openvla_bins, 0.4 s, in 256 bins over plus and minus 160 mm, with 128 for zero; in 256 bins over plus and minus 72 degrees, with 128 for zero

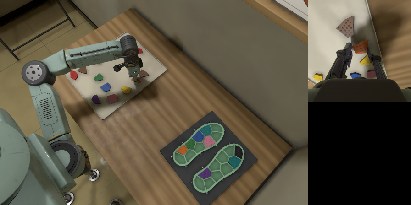R -100 -125 1053, 0 40 92, 32 87 -38, 42. Base. Camera 962, 0 -40 -91

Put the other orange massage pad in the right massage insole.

167 176 93 128 138 151 69 128 128 128
